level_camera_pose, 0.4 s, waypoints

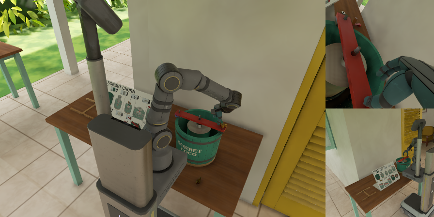R 275 721 904, 0 100 0, -8 0 100, 46, tips 12 9 104, 18 68 105, 3 68 105. Base. Camera 1700, 0 59 81, 100 -1 0
R569680476500600500492500600046t500500500i500500500m500500500 B500500500

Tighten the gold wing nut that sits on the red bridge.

R578680479500600500492500600045t500502500
